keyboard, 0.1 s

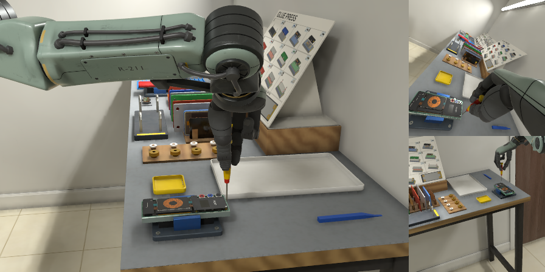R 40 283 655, -1 99 13, 21 -12 97, 1, tips 21 45 149, 31 67 151, 8 63 149, -13 51 70. Base. Camera 425, 0 35 94, 100 0 0

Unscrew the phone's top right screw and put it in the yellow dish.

> a1 r1 e6 x1
